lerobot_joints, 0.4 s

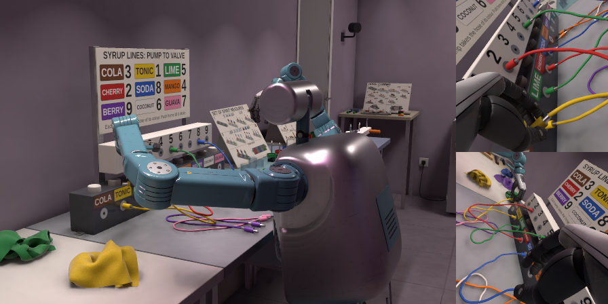R joints 109 76 -36 94 122 -103 -16, 426 -373 288, 8 18 -98, 58 79 19, 25, tips 15 27 125, 24 66 125, 6 67 126. L joints 114 50 -76 92 104 -66 -15, 607 180 149, 13 -8 -99, -52 84 -13, 10, tips 15 -35 124, 24 -60 125, 7 -59 125. Torso joints 151. Base. Camera -337 1424 520, 44 -88 -18, -89 -45 0
{"right_j1.pos": 108.8, "right_j2.pos": 75.6, "right_j3.pos": -35.6, "right_j4.pos": 93.5, "right_j5.pos": 122.1, "right_j6.pos": -102.7, "right_j7.pos": -16.0, "right_grip.pos": 26, "right_thumb_x.pos": 15.0, "right_thumb_y.pos": 26.8, "right_thumb_z.pos": 124.6, "right_index_x.pos": 23.8, "right_index_y.pos": 66.4, "right_index_z.pos": 125.3, "right_middle_x.pos": 6.4, "right_middle_y.pos": 66.8, "right_middle_z.pos": 125.5, "left_j1.pos": 113.9, "left_j2.pos": 49.7, "left_j3.pos": -75.6, "left_j4.pos": 92.3, "left_j5.pos": 103.6, "left_j6.pos": -65.6, "left_j7.pos": -15.5, "left_grip.pos": 10, "left_thumb_x.pos": 15.2, "left_thumb_y.pos": -34.6, "left_thumb_z.pos": 124.0, "left_index_x.pos": 23.5, "left_index_y.pos": -59.6, "left_index_z.pos": 124.9, "left_middle_x.pos": 7.0, "left_middle_y.pos": -59.0, "left_middle_z.pos": 125.1, "t1.pos": 151.1, "forward.pos": 0.0, "left.pos": 0.0, "turn_left.pos": 0.0}

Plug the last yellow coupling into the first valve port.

{"right_j1.pos": 108.8, "right_j2.pos": 75.6, "right_j3.pos": -35.5, "right_j4.pos": 93.5, "right_j5.pos": 122.1, "right_j6.pos": -102.6, "right_j7.pos": -16.0, "right_grip.pos": 25, "right_thumb_x.pos": 14.9, "right_thumb_y.pos": 26.8, "right_thumb_z.pos": 124.6, "right_index_x.pos": 24.0, "right_index_y.pos": 66.1, "right_index_z.pos": 125.5, "right_middle_x.pos": 6.4, "right_middle_y.pos": 66.0, "right_middle_z.pos": 125.5, "left_j1.pos": 113.8, "left_j2.pos": 46.1, "left_j3.pos": -73.3, "left_j4.pos": 87.5, "left_j5.pos": 108.2, "left_j6.pos": -68.4, "left_j7.pos": -23.0, "left_grip.pos": 0, "left_thumb_x.pos": 18.6, "left_thumb_y.pos": -60.6, "left_thumb_z.pos": 113.2, "left_index_x.pos": 21.4, "left_index_y.pos": -47.0, "left_index_z.pos": 120.0, "left_middle_x.pos": 5.6, "left_middle_y.pos": -45.9, "left_middle_z.pos": 118.9, "t1.pos": 151.1, "forward.pos": 0.3, "left.pos": 0.0, "turn_left.pos": 0.0}
